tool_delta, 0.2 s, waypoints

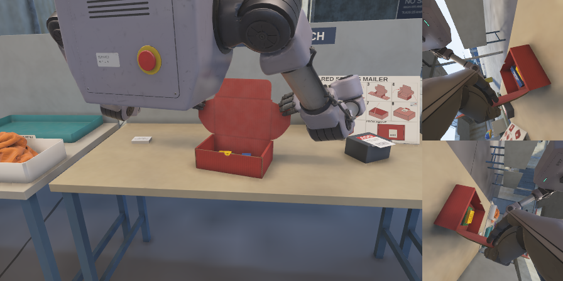R 266 318 1068, -48 47 74, -85 -3 -53, 11, tips 15 33 125, 21 57 126, 5 59 125, -12 63 121, -30 58 109. L -57 318 1207, 87 47 17, -20 3 98, 10, tips 15 -33 125, 21 -58 126, 5 -58 126, -12 -60 122, -30 -58 109. Base. Camera 520, -1 37 93, 100 4 0

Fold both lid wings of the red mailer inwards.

R500500500500500500494t499500500i499494500m500498500r500500500l501495500 L500500500500500500497t500500499i499506500m500501500r500500500l501505500 B500500500
